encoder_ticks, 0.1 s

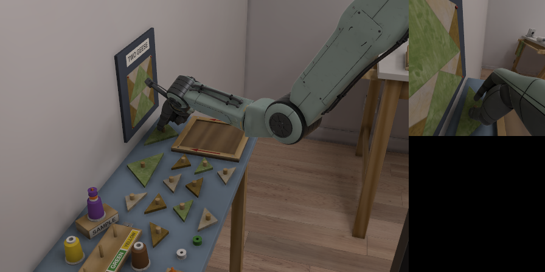R joints 38 22 66 -32 -54 95, 585 -482 890, 49 -16 -86, -35 -94 -3, 9, tips 20 36 149, 21 76 150, 8 53 90, -14 49 80. Torso joints 772. Base. Camera 356 760 1603, 7 -85 -52, -100 -8 -1
2476,2304,2801,1679,1429,3128,9,20,36,149,21,76,150,8,53,90,-14,49,80,772,0,0,2048

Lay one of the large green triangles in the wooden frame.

2476,2307,2775,1670,1449,3145,9,20,36,149,20,77,151,8,53,90,-14,49,80,772,0,0,2048
